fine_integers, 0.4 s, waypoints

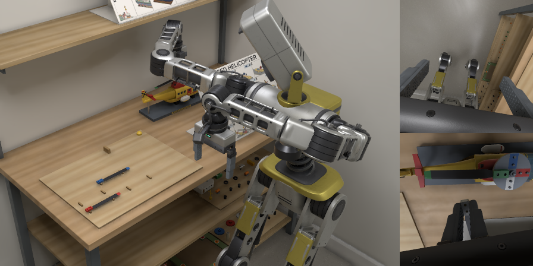R -89 -685 185, 0 0 -100, -99 -12 0, 11. L 403 2 322, 0 0 -100, 0 -100 0, 110. Base. Camera 1305 817 1200, -61 -59 -54, -70 71 2
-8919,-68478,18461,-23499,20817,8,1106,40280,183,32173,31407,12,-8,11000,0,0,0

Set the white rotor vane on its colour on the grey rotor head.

-16052,-70116,18019,-21481,22922,-33,7,40243,127,32232,31411,17,8,11000,-70,0,0
